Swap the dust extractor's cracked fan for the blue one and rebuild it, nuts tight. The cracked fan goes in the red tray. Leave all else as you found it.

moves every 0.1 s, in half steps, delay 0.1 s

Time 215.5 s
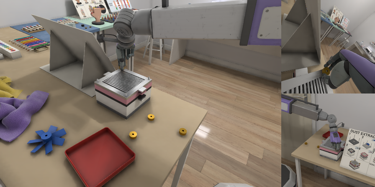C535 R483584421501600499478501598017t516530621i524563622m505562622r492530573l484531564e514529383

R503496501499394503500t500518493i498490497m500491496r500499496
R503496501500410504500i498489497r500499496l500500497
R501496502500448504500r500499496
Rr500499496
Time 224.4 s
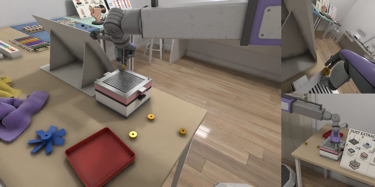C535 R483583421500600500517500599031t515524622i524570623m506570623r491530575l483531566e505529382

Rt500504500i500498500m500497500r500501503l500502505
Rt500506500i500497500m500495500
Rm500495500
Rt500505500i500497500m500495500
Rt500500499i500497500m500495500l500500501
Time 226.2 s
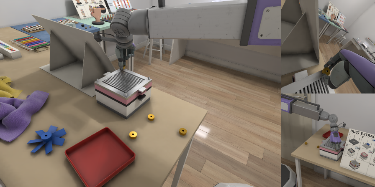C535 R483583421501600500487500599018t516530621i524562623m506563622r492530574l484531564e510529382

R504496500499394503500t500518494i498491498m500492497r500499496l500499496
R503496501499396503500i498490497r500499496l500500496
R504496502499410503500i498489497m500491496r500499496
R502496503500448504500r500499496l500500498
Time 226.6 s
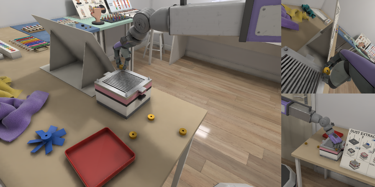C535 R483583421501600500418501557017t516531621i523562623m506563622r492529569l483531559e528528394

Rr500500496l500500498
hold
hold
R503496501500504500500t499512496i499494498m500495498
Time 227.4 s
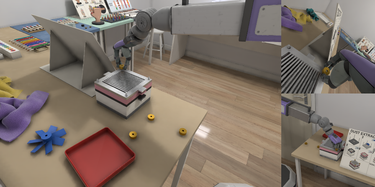C535 R483583421500600500428500569020t516529622i524564623m506565623r492529566l483531556e528528392

R501498502500608500500t500499500i500500499m500500499
R501498502502608499500t500496500i500505500m500503500
R500498500503602498500t501496500i500506499m500504500
R500498500503568498500i500503499
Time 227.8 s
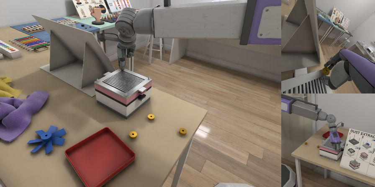C535 R483583421499600499497501600025t516526622i524566623m506566622r492529567l483531556e513529383

R502498499501528497500t500499500i500502499m500502500r500500503l500500502
Rt499500500m500502501r500501507l499500508
Rr500502509l499500507
Rt499501501i500502501r499503508l499502512
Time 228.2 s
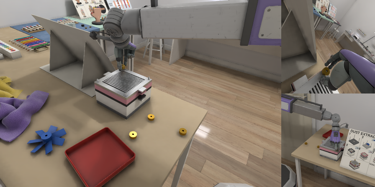C535 R483583421500600500518500598030t516524622i524569622m506569622r492529571l483530561e504529382

Rt499505500i500498500m500496500
Rt499505500i500497500m500495500
Rt500505500i500494500m500495500r500500501
Rt500504500i500496500m500495500
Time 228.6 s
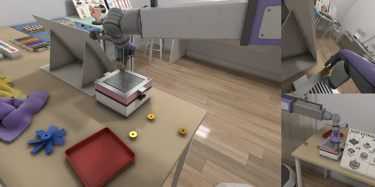C535 R483583421500600500518500598024t515528622i524568623m506566623r491532578l482532570e504529382

Rt500499500i500496500m500495500
Ri500495500m501500500
hold
Ri500498500
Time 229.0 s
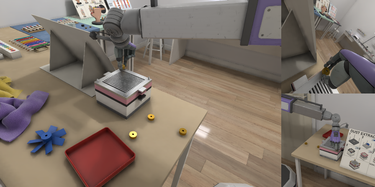C535 R483583421500600500518500598021t515527622i524563623m506564623r491532579l482532570e504529382

Rt501508498i499498499m499494498r500499498l501500499
Rt501514496i498495499m499491497r500499496l501499496
Rt501512497m499492498l502499496
R503498501501494502500t501512497i499494499r500499496l502499496
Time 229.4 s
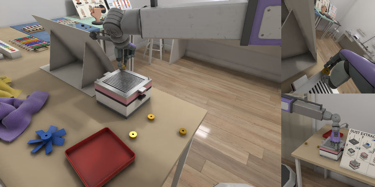C535 R483583421500600500518500598018t515530622i524562623m506563623r491531577l482532568e504529382

R503498501500460500500t501514496i499493498m500491497r500499496l502500496
R502498499498418501500r500499496l501499496
R502498499498394501500t501516494i499493498m500491496r500499496l501499496
R504498500499392503500t500518493i499491498m500490496r500499496l500499496
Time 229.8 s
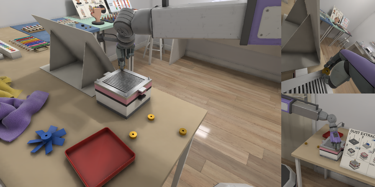C535 R483583421501600499478501598018t516530622i524562623m506563623r491530573l484531563e512529383

R503498501499394503500t500520492i499490497m499489495r500499496
R503498501499398503500r500499496l500500498
R503496501502428503500t499519493i498490497r500499496l500501498
R503496501500468504500r500500496
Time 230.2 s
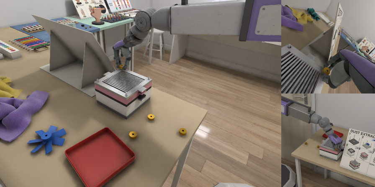C535 R483583421501600500418501557016t516531621i524562622m505563623r492529569l483530559e527528393

hold
Rr500500497
R501496502500500500500t499514495i499493498m500491497
R501496502500502500500t499506498i499497499m500496499r500500499
R503494501500508500500t500501500i500501500m500501500r500500501
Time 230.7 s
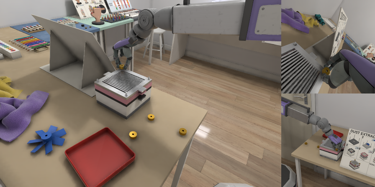C535 R483583421500600500414500551017t516530622i524562622m505562623r492528566l483531557e529529395

R503494501500536500500t500500499
R503496501500572500500t500500499m500501500
R502498499500596500500t500499500i500501500
R500498500502604499500t500498500i500501500m500502500
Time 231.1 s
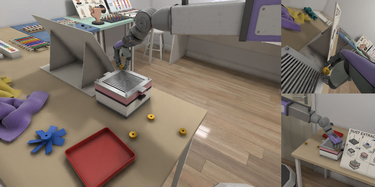C535 R483583421500600499431500572020t516529621i524564623m505564623r492528567l483531557e526528390

R501498502502606499500t500495501i499505500m500506500r500500501l500500502
R501498502502606499500t500495500r500502505l499501505
R500498500502580499500t500497500m501504500r500501506l499500505
R500498500502540499500t499500500i500502500r500500505l500501509
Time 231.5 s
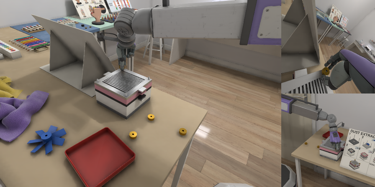C535 R483583421499600499500501600029t516525622i524568623m505569623r492529569l483531559e510529383

R502498499501510497500t500501500r499501506l500501509
Rr499502505
Ri500501500m500499500l500501504
Rt500504500i500497500m500495500r500501501
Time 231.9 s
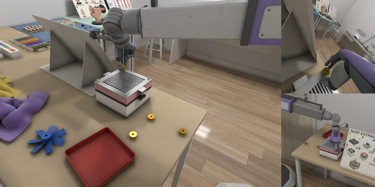C535 R483583421500600500518500598031t515524622i524570623m506570623r491530577l482532569e504529382

Rt500505500m500494500
Ri500496500m500494500l500500501
Rt500504500i500496500m500494500
Rt500499500i500496500m500494500
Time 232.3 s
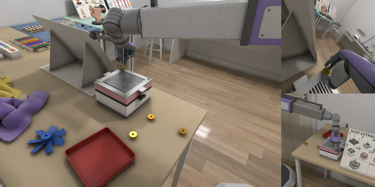C535 R483583421500600500517500598023t515528622i524567623m506565623r491531578l482532570e504529382

Ri500496500m500499499
Ri500496500
Ri500496499
Rt500506499i500498500m500495499
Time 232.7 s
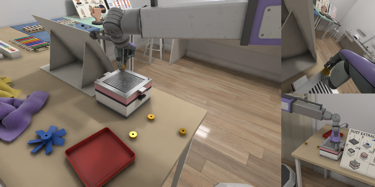C535 R483583421500600500517500598022t515527622i524563623m506564623r491531578l482532570e504529382

Rt501514496i499495498m500491497r500499496l501500498
Rt502521493i498491498m499487496l502499496
Rt501514495i498493498m500491496r500499496
R503498501500472500500r500499496l502499496
R503498501498428501500t501513496i499493498r500499496l501499496
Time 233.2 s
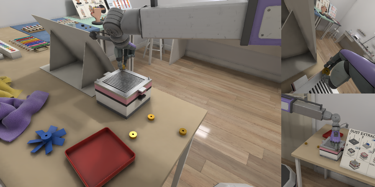C535 R483583421501600500510500599018t515529621i523562623m506562623r491530575l483531566e506529382

R503498498498400501500r500499496l501499496
R503498498499392503500t501516495i499492498m499491497r500499496l501499496
R502498499501392502500t501517494i499491498m499489496r500499496l501500497
R503498501501396502500t501519493i498489497m499488495r500499496
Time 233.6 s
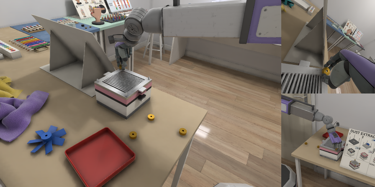C535 R483583421501600499447501585018t516530621i524563623m506562623r492529571l484530561e520528386

R503498501499416503500r500499496l500500498
R503498501499456503500t500518493r500499496l500500498
R503496501499488503500r500500496
Rt498516494i499491498m500490496l500501499
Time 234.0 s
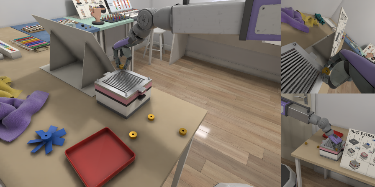C535 R483583421501600501414500551017t517530621i524562623m506561623r492528567l483530558e529528395

Rt498512496i499493498m500492497r500500497
Rt499507498i499496499m500496498r500500499
R503496501500504500500t500501500i499500500m500499500r500500501l500499501
R503496501500526500500t501500500m500501500
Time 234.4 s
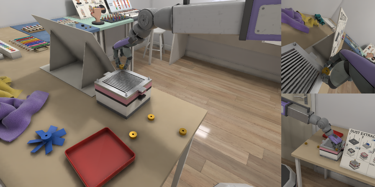C535 R483583421500600500414500552018t517529622i524563623m506562623r492528565l483531557e529529395

R502496499500562500500t500500499i500501500
R502498499500590500500t500500499m500501499
R502498499500602500500t500499500i500501500
R500498500502608499500t500496500i500504500m500503499
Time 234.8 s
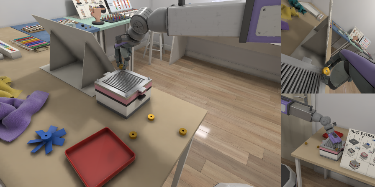C535 R483583421500600499448501586022t517528621i524565623m506564623r492528567l483530558e524528388

R501498502502608499500i500505500m500507500r500500503l500500504
R501498502502592499500t499498500m500508500r500500505l500501508
R502498499502550499500m500504500r499502508l500501507
R502498499501516497500i500501500l499503506
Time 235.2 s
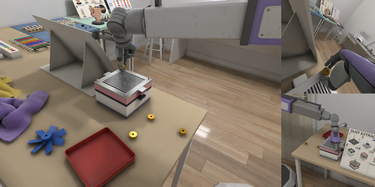C535 R483583421499600500515500599031t516525621i524569623m506571623r492528571l483530563e507529382

Rt499500500r500502505l500502506
Ri500501500l500501505
Rt499502500i500498500m500498500r500501502l500501504
Rt499504500i500495500m500496500
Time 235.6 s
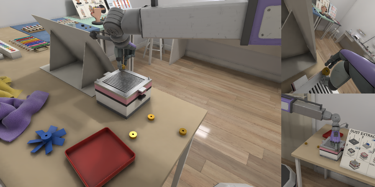C535 R483583421500600500517500598031t515525621i524570623m506571623r492531577l482532569e505529382

hold
Rt500503500i500495500m500496500l500500501
Rt500498500i500495499m500496500
Ri500495499m500496500
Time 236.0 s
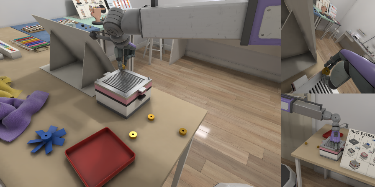C535 R483583421500600500517500599023t515528622i524564623m506567623r491531578l482532570e504529382

Ri500496499m500496500
Ri500502500m500496500
Rm500496500
Rt501506499i499500500m500498499r500500499l501500500
Rt502514497i499495499m500495497r500499496l501499497
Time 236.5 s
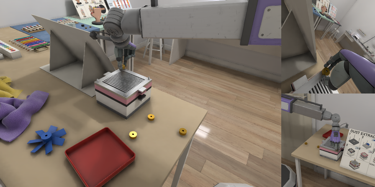C535 R483583421500600500517500598023t515525622i524564622m506562623r491531578l482532570e505529382

Rt502518495i498492498m500492496l502499496
R502498499500484500500t501513496i499494499m500493497r500499496
R503498501500442500500i499494499m500492497r500499496l502500496
R503498501500406500500r500499496l501499496
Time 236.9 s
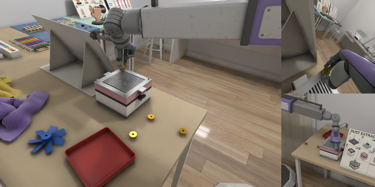C535 R483583421500600500513500599018t515529621i523562622m506563622r491530575l483531567e506529382

R502498499498392501500t501514496i499493499m500492497r500499496l501499496
R503498501499392503500t500515495i499492498m499491497r500499496l501499496
R503498501499396503500t500517494i499490497m499490496r500499496l501500497
R503498501499408503500t501518493m499489495r500499496l501500497
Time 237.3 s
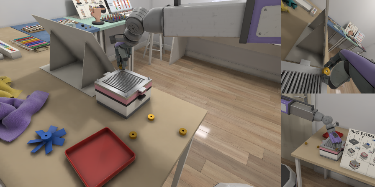C535 R483583421501600500443501582018t516529621i523562623m506562623r492529571l484530562e523528388

R503498501500446504500r500499496
Rt500518494m500490496r500500496l500501498
R503496501498496501500
Rt499512497i499494499m501493498r500500497l500501499
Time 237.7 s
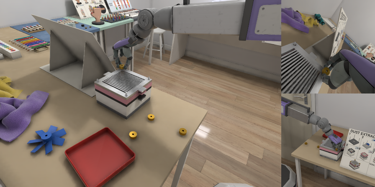C535 R483583421500600501414500551017t516530621i524562622m505562622r492528567l484530558e529529395

Rt499512496r500500497
R503498501501502502500t499508497i499496499m500495498r500500498
R503498501500504500500t500503499i500498499m499498499r500501500
R502496499500516500500t500500499i500500499m499500500r500500501
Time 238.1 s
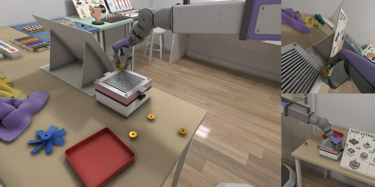C535 R483583421500600500414500551018t516529621i524562623m507562623r492528565l483531557e529528395

R502496499500550500500t500499500i500501500m499500500
R502498499500584500500m500501499
R503498501500600500500t500499500i500501500
R501498502502606499500t500497500i500503500m500503499
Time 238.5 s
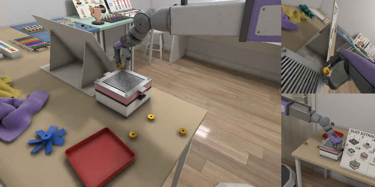C535 R483583421500600499436501577022t516528621i524564623m505564623r492529566l483531557e525528389

R501498502502608499500i500504500m500504500
R500498500502602499500r500500501l500500502
R502498499503564498500m500503500r499501506l499501505
Ri499502500m500502500l499500506
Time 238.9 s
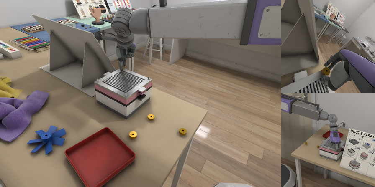C535 R483583421499600499506501600028t516525621i524568623m506568623r492528566l483531557e508529382

R503498501t500499501m501502500r500500505l499500509
R503498501499500498500r500502506l500501509
Ri500501500l500500505
Rt500502500i500499500m500499500r500502504l500501505
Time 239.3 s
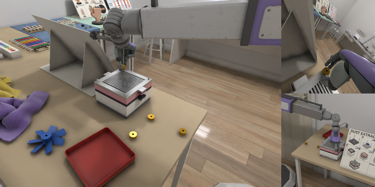C535 R483583421500600500517500598031t515524622i524570623m506570623r492530575l482532567e504529382

Rt500505500i500497500m500496500
Rt499505500r500500501l500501502
Rt499505500i500496500m500496500
Rt500504500i500496500m500496500
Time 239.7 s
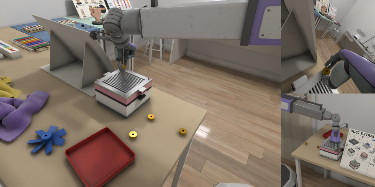C535 R483583421500600500517500598024t515528622i524567623m506567623r492531579l482532570e504529382

Rt500499500i500496500m500496500
Rt500499500i500496500m500496500
Rt500505499i500499500m500499500
Rt501514496i499496499m500496498r500499497l501500498
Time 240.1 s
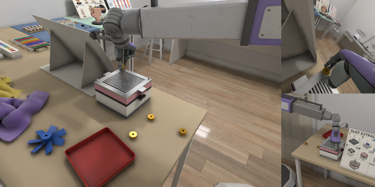C535 R483583421500600500517500598021t515528622i524564623m507564623r492531579l482532570e504529382

Rt502521493i499492498m499492496r500499496l501499496
R503498501500492500500t502522492i498490497m499490495r500499496l502499496
R501498502498456501500i498489497m499489496r500499496l502499496
R503498501498416501500r500499496l501499496
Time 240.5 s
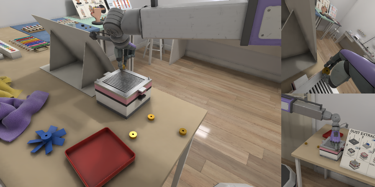C535 R483583421501600500515500599017t515531622i524563623m506563622r492530575l483531567e505529382

R503498501499396503500r500499496l501499496
R503498501501390502500t502521492r500499496l501499496
R503498501501392502500r500499496l501500496
R503498501499400503500t501521492m500491496r500499496
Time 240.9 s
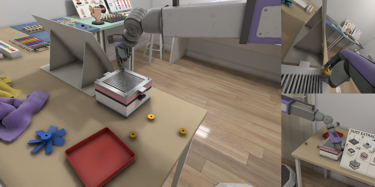C535 R483583421501600500449501586017t516531622i523563623m505562622r492529571l484530562e521528386

R501496502499432503500r500499496
Rr500499496l500500498
R501496502499494503500
hold
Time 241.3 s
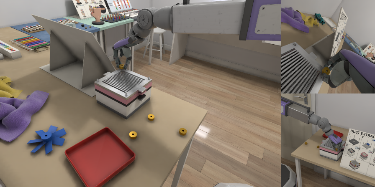C535 R483583421501600500414501551017t516531622i523563623m505562622r492528567l484530558e529528395

hold
R501496502500504500500t499518493i499491498m500493497l500501500
R501496502500514500500t500508498i500496499m500497499
R501496502500548500500t500499500i499500500m500501500r500500501l500500501
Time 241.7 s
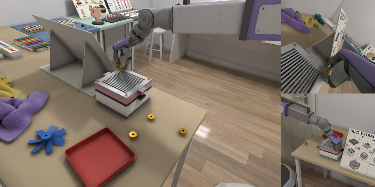C535 R483583421500600500415500552017t516531622i523563623m505562622r492528566l484530557e529528395

R503496501500582500500i499501500r500500501l500499500
R502496499500600500500t500499500m500501500
R500498500502604499500i500501500m500501500
R500498500502606499500t501498500i500502500m500502500r500500499
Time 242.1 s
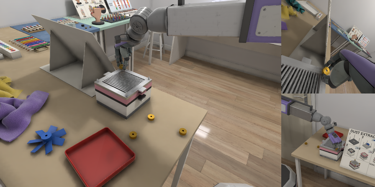C535 R483583421500600499451501587021t516529622i523565623m505564622r492528567l483530557e522528387

R500498500502604499500t501495499i500505500m500505500r500501502l500500503
R500498500503568498500t500495499m500505500r499502506l500501507
R501498502503528498500t499497500i501503500m501504500l500501506
Rt499500500r500500505l499502509
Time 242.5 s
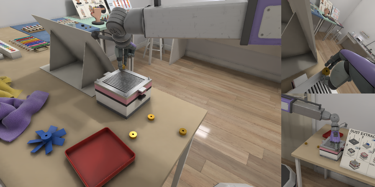C535 R483583421499600500515500599029t516525622i523569623m505568622r492528569l483530560e506529382

Rr500501503
Rt500502500i500499500r500502505l499502507
R502498499t500505500i500495500m500496500
hold
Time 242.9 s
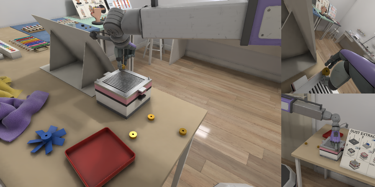C535 R483583421500600501517499598030t515525622i524570623m506570622r492531577l482532569e505529382

Rt500505500i500495500m500496500
Rt500504500i500495499m500496500
Rt500499500i500495499m500496500
Ri500499500m500496500
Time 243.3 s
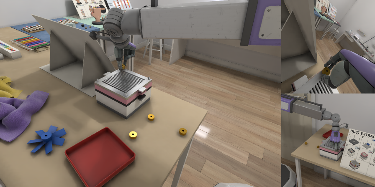C535 R483583421500600501517499598021t515529622i524564623m506565623r491531578l482533570e504529382

Rt500505499m500499500r500500499
Rt501514496i499496499m500497498r500499497l501499498
Rt501517495i498493498m500494497r500499496l501499496
R503498501500496500500t501513496i499494498r500499496l502499496
R503498501498460501500t501514495i499493498m500493497r500499496l502499496
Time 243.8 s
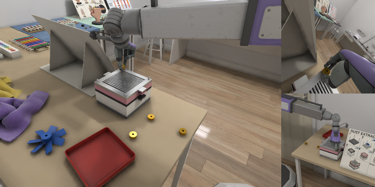C535 R483583421500600501517500599018t515530622i524563623m506564622r492531576l482532568e504529382

R503498501498418501500t502514495r500499496l502500496
R504498500500394500500t502515495r500499496l501499496
R503498501500390500500t501517494i498492498m499492497r500499496l501499496
R503498501499392503500t500519493i498491498m499491497r500499496l500499496
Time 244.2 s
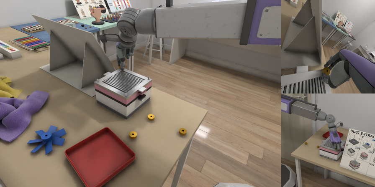C535 R483583421501600500459501591017t517531622i524563622m506563622r492529572l484531562e521528386

R503496501499396503500i498490498r500499496
R502496503500430504500r500499496l500500498
R501496502500470504500i498489497r500500496l500501498
hold
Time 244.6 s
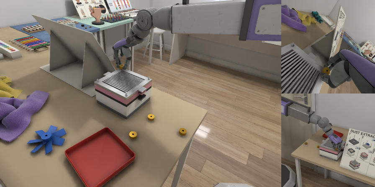C535 R483583421501600500415500553017t517531622i524563623m505563622r492528568l483530559e529528395

R501498502
Rt499516494i499492498m500493497r500500498
R501496502500502500500t499507498i500497499m500497499r500500499
R501494502500508500500t500499500i500501500m500501500r500500501
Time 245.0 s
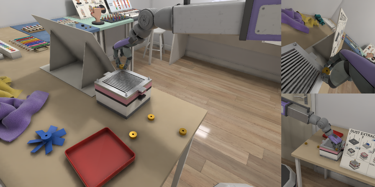C535 R483583421500600500414500551017t517531622i524563623m505562622r492528566l483531557e529529395

R503496501499540498500r500500501
R503496501499576498500i499501500m500501500
R502498499500598500500t500500499m500501500
R500498500503604501500t501498500i500501500m500503500
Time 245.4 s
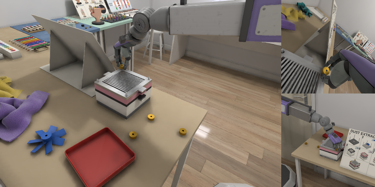C535 R483583421500600499439501579021t516528622i524565623m505564622r492528567l483531557e526528390

R500498500502608499500t500496500i500505500m500505500r500500502l500500502
R500498500502606499500t499496500i500506500m501505500r500500503l500499506
R500498500503576498500i500504500l499500507
R500498500502534496500r499502506l499501509
